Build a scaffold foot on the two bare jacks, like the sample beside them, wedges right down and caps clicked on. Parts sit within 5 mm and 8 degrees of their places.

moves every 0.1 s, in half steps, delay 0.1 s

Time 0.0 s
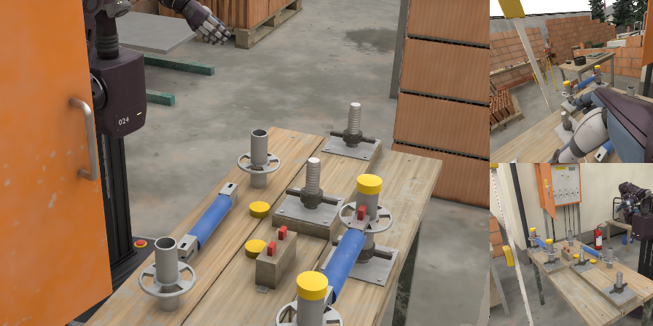C529 R485647693579561512515499401081t513490603i518589604m503590605r489590602l476588586e399617665

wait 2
R500506500506500503500
R498514500513500506500
R496522497524502511500
R494530497534502514500
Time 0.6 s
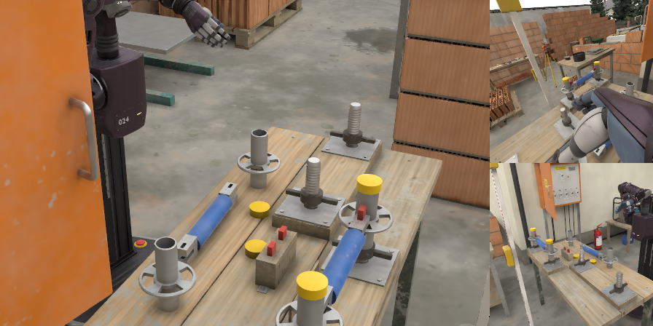C529 R485648693577562515515505401081t513490603i518589604m503590605r489590602l476588586e400617664

R491538496543504518500e508512459
R486544499553504522500e507516450
R481546503564506528500e509524439
R476544508573508532500e513532429
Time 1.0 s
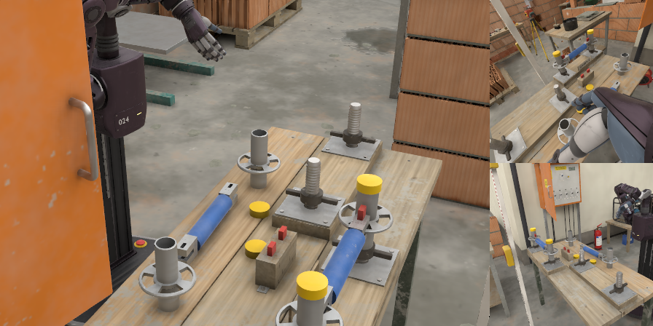C529 R482656693569564533510538408081t513490603i518589604m503590605r489590602l476588586e402620656

R472538511581510537500e514540423
R467530514588512541500e513546419
R463518515593516546500e510556414
R461502513601518549500e506566412
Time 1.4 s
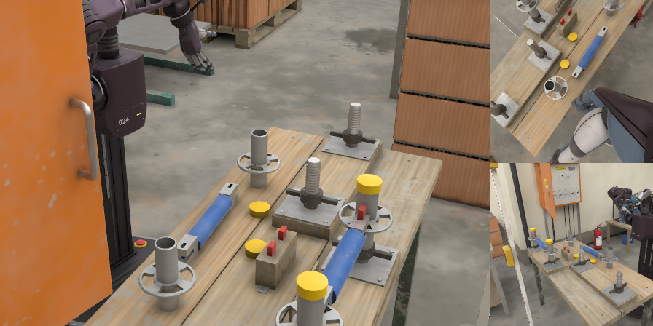C529 R476663696557553563487581443081t513490603i518589604m503590605r489590602l476588586e404627642

R464484508604520554500e502574411
R468466496611522559500e496584412
R473448479614522564500e489592415
R481434458618522567500e480600419
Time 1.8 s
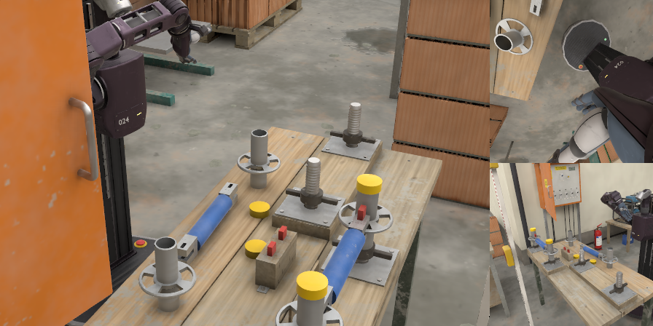C529 R469658697554521582449585511081t513490603i518589604m503590605r489590602l476588586e405641624

R492426431619524569500e473604426
R504428403619522571500e465606435
R512434372621520573500e456610443
R517448344621516573500e446608453
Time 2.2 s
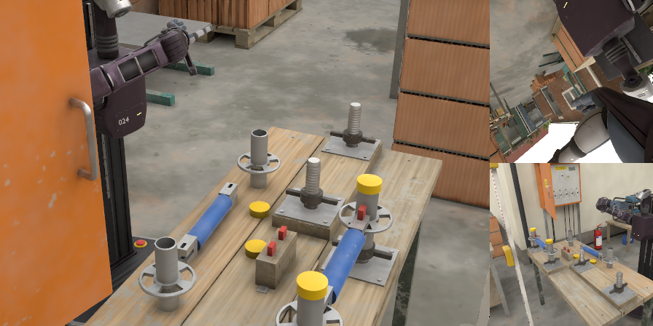C529 R468643682566485574429518567081t513490603i518589604m503590605r489590602l476588586e400660610

R519468320621514571500e435600466
R518492302622514567500
R512520291620512565500
R503546285619510559500
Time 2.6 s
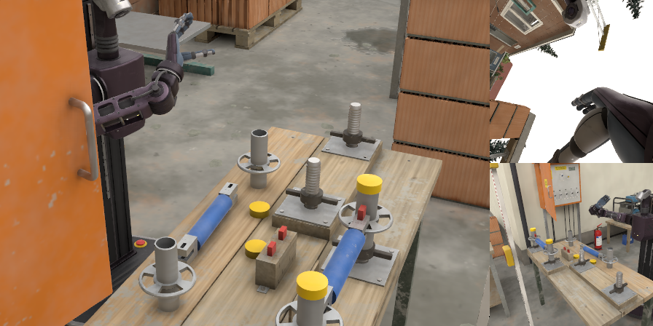C529 R473637644584472547448432552081t513490603i518589604m503590605r489590602l476588586e388680602

R490570289616508552500
R478590301612508545500
R465604315606508540500
R454612331602510533500
